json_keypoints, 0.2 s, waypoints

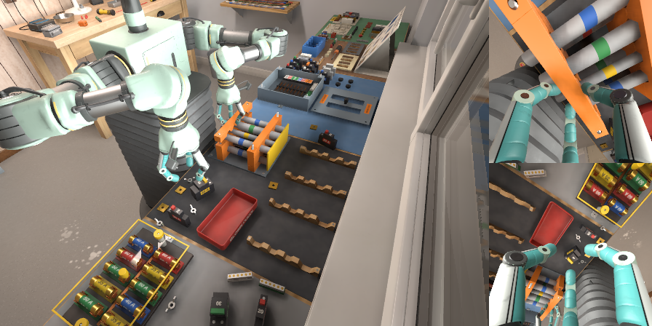R 449 -338 1010, 0 0 -100, -100 -1 0, 50, tips 0 -33 147, 28 17 146, -28 17 147. L 331 58 880, 2 2 -100, 100 -1 2, 35, tips 0 27 147, 21 -13 146, -21 -12 146. Base. Camera 812 -667 1492, -36 61 -70, 88 48 -4
{"right": {"points": [449.2, -338.3, 1129.6, 484.1, -337.6, 1009.6, 413.9, -338.1, 1009.7], "thumb": [0.0, -33.4, 147.0], "index": [28.3, 17.2, 146.2], "middle": [-28.3, 16.7, 146.7]}, "left": {"points": [328.4, 55.6, 1000.3, 358.4, 58.3, 881.0, 303.9, 58.6, 879.8], "thumb": [0.0, 27.4, 146.7], "index": [20.6, -12.8, 146.1], "middle": [-20.6, -12.4, 146.1]}, "base": [0.0, 0.0, 0.000]}

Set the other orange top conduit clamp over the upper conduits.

{"right": {"points": [448.7, -337.8, 1129.4, 483.6, -337.2, 1009.3, 413.3, -337.6, 1009.4], "index": [28.4, 17.1, 146.1], "middle": [-27.9, 16.8, 146.0]}, "left": {"points": [328.5, 55.0, 996.2, 351.0, 57.8, 876.7, 311.6, 58.0, 875.8], "thumb": [0.0, 20.7, 144.4], "index": [20.4, -9.0, 145.4], "middle": [-20.1, -8.1, 145.1]}, "base": [0.3, 0.5, 0.000]}
